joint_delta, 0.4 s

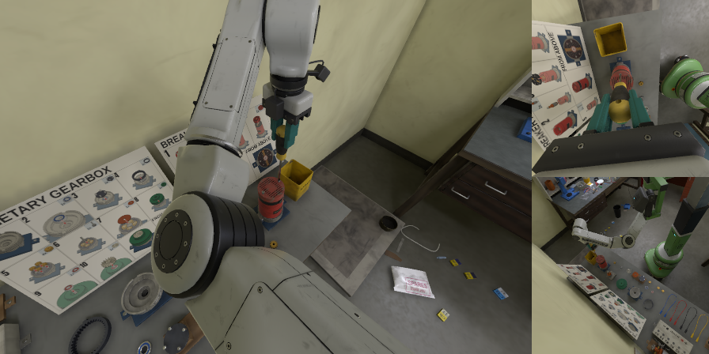R joints -47 72 58 78 -63 -116 -148, 873 108 342, 0 0 -100, -78 -62 0, 31. Torso joints 587. Base. Head -6 52. Camera 517 187 651, 61 -6 -79, -10 -99 0

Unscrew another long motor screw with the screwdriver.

R458561586536391550563495 T499 B500500500
